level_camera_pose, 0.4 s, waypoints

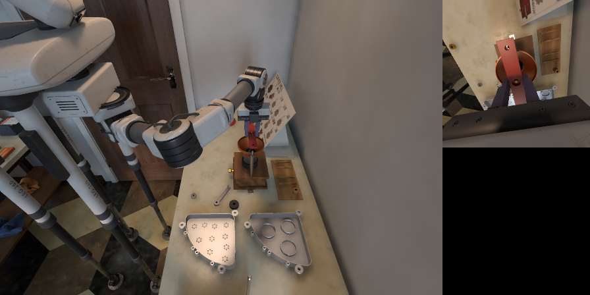R 92 527 665, -1 100 -1, 100 1 -2, 28. Base. Camera 786, -3 67 74, 100 5 0
R523632416499600499600501498028 B500500500

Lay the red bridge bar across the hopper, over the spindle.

R523636416499600499600501498000
